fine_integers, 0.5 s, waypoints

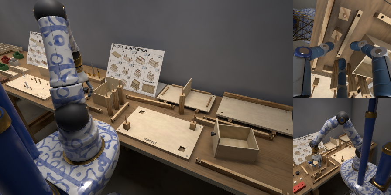R 352 292 124, 0 0 -100, 99 -13 0, 39, tips 0 -27 146, 24 14 146, -24 14 147. Base. Camera -241 -477 697, 71 42 -56, 49 -87 -5
35150,29162,12407,-23581,-20716,3,3896,0,-2739,14640,2378,1360,14641,-2393,1389,14653,0,0,0

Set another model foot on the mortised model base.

35151,29174,12433,-23579,-20718,-15,3195,0,-4709,14656,967,527,14735,-978,527,14746,10,-6,0
